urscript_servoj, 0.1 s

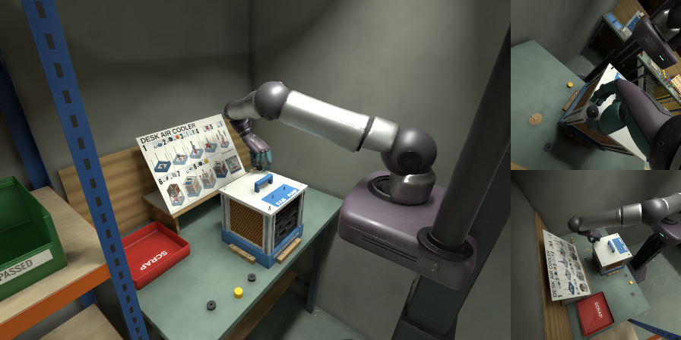R joints -16 76 -55 55 -144 -102 -33, 570 -94 255, 1 0 -100, -100 -9 -1, 35, tips 15 22 124, 24 72 126, 6 72 125, -10 40 66, -22 39 60. Torso joints 921. Base. Camera -22 684 735, 55 -70 -46, -78 -62 1
servoj([-0.2731, 1.3185, -0.9576, 0.9565, -2.5052, -1.7884, -0.5823])
rq_move(162)
set_thumb([0.015, 0.022, 0.124])
set_index([0.024, 0.072, 0.126])
set_middle([0.006, 0.072, 0.125])
set_ring([-0.010, 0.040, 0.066])
set_little([-0.022, 0.039, 0.060])
set_torso([0.921])
set_base([0.000, 0.000, 0.0000])

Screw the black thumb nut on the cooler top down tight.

servoj([-0.5129, 1.3219, -1.1074, 1.1883, -2.6105, -1.4752, -1.1648])
set_ring([-0.010, 0.041, 0.066])
set_little([-0.021, 0.040, 0.059])
